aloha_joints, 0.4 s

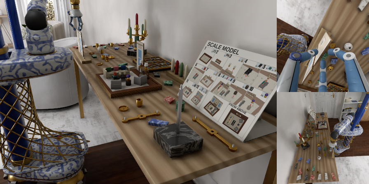R joints -81 56 -45 57 37 78 44, 348 527 973, 0 0 -100, 100 0 0, 31, tips 0 -23 147, 21 12 146, -20 12 146. Torso joints 536. Base. Camera 75 -1365 1231, 36 84 -40, 92 -39 0
[-1.416, 0.985, -0.779, 1.003, 0.640, 1.370, 0.769, 0.22, 0.000, -0.023, 0.147, 0.021, 0.012, 0.146, -0.020, 0.012, 0.146, 0.536, 0.000, 0.000, 0.000]

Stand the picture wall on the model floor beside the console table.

[-1.418, 0.999, -0.768, 1.025, 0.644, 1.334, 0.763, 0.22, 0.000, -0.023, 0.146, 0.020, 0.012, 0.146, -0.020, 0.012, 0.146, 0.536, 0.000, 0.000, 0.000]
